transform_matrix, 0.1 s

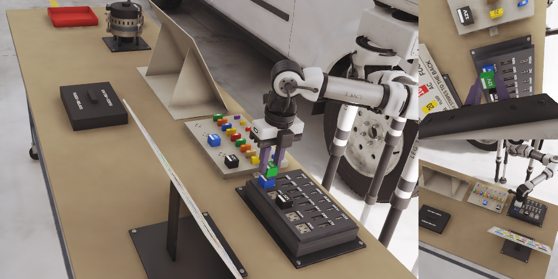R 676 185 91, -1 -1 -100, -100 1 1, 27. Base. Camera 1222 896 687, -40 -75 -52, -90 42 9
matrix: -0.006 -1.000 -0.007 0.676 -1.000 0.006 -0.006 0.185 0.006 0.007 -1.000 0.091; gripper: 0.027
base: 0.000 0.000 0.000

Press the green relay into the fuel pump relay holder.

matrix: -0.005 -1.000 -0.007 0.674 -1.000 0.005 -0.002 0.215 0.002 0.007 -1.000 0.079; gripper: 0.000
